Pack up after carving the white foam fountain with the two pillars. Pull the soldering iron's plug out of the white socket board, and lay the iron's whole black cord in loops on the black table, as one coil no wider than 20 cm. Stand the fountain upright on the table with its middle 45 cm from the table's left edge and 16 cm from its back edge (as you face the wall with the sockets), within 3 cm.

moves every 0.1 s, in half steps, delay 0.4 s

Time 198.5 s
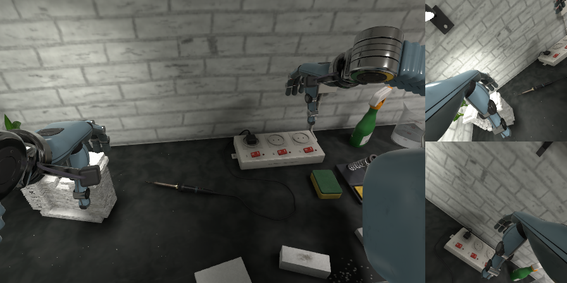C541 R558588383500600500489500599108t516523626i525655627m507655627r489656622l472656603e634566338 L448587325500600500511500401108t516477626i525345627m506345627r489344622l472344603e438599243

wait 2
Rr500488503l500497502
Rr499453501l502470515
Ri501500500r500421478l507429508
Rr501424450l509413473
Rr501456452l505440449
Rr501487476l502476457
Rr501498492l501496481
Rl502500496
Rl502500497
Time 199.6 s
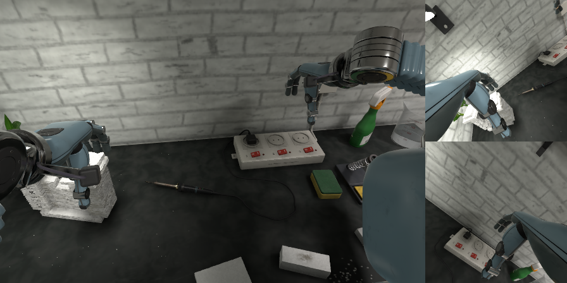C541 R558588383500600500489500599108t516523626i526655627m507655627r489569590l479570599e634566338 L448587325500600500511500401108t516477626i525345627m506345627r489344622l472344603e438599243

Rr500500497l502500497
Rl501500497
Lr500512503l500503502
Rl501500498 Lr499548501l502530515
Rl501500498 Li501500500r500579478l507571508
Lr501575450l509587473
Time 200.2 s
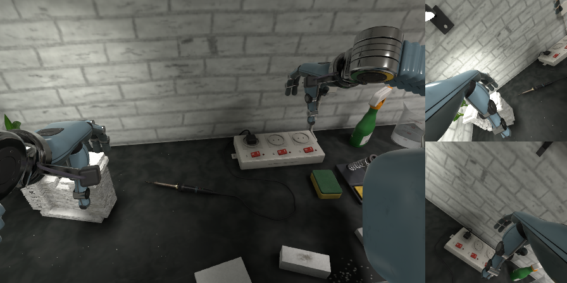C541 R558588383500600500489500599108t516523626i526655627m507655627r490563572l479560565e634566338 L448587325500600500511500401108t516477626i525345627m506345627r489344622l472344603e438599243

Lr501543452l504560449
Lr501514472l502524457
Ll501504481
Lr501501497l502500497
Lr501500498l502500497
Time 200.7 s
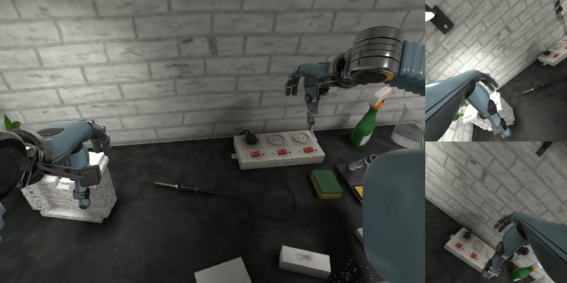C541 R558588383500600500489500599108t516523626i526655627m507655627r490563571l479560563e634566338 L448587325500600500511500401108t516478627i526345627m506345627r489434581l479437586e438599243

Rt500501500i500499500m500499500 Lt500499500i500501500m500501500l501499494
R505504503504496501500t500508502i500488500m500488500 Lt500492502i500512500m500512500l501500495
R511514510511492504500t500510502 Lt500490502
R522530524525484511500t500511500i500488500m500488500 L502498500t500490500i500512500m500512500
R535548537539472520500t500511499i500488500m500488500 Lt500489499i500512500m500512500
R545560541545460524500t500511499i500488500m500488500 Lt500489499i500512500m500512500
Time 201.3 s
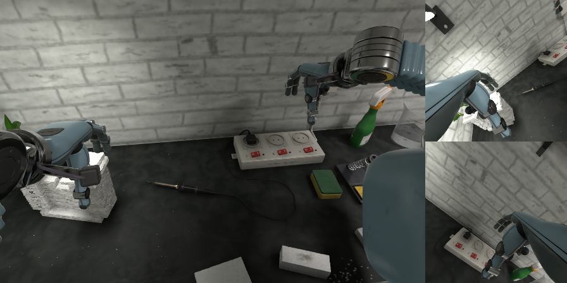C541 R558588383500600500488500599108t516524626i526654627m507654627r490563571l479560563e635567338 L448587325500600500511500401108t516476626i526346627m506346627r491437572l479439565e438599243

R545562541543454525500t500507500i500488500m500488500 Lt500493500i500512500m500512500
R539560536537454524500i500495500m500495500 L500500498t500495499i500512500m500512500
R527544518522464515500t500504499i500495500m500495500 Lt500495499i500512500m500512500
R514524505510474506500t500509500 L500500498t500492500i500505500m500505500
R505512503504480501500t500502500i500498500m500498500 Lt500489500i500505500m500505500
